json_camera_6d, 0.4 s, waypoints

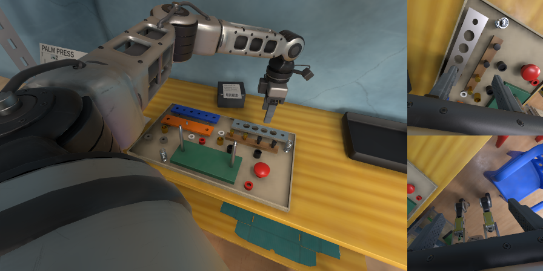R 337 88 168, 0 71 70, 60 56 -57, 110. L 207 -75 612, -1 71 70, -16 69 -71, 62. Base. Head 53 45. Camera 512, 0 -71 -70
{"right": {"position": [0.337, 0.088, 0.168], "rotation": [0.800, -0.422, 0.427, 0.600, 0.562, -0.570], "gripper": 0.110}, "left": {"position": [0.207, -0.075, 0.612], "rotation": [0.987, 0.118, -0.110, -0.161, 0.690, -0.706], "gripper": 0.062}, "base": [0.000, 0.000, 0.000], "head": [0.927, 0.778]}

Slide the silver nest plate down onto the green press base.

{"right": {"position": [0.337, 0.088, 0.168], "rotation": [0.800, -0.421, 0.427, 0.600, 0.562, -0.570], "gripper": 0.110}, "left": {"position": [0.215, -0.048, 0.692], "rotation": [0.936, 0.245, -0.255, -0.353, 0.658, -0.665], "gripper": 0.062}, "base": [0.000, 0.000, 0.000], "head": [0.927, 0.778]}
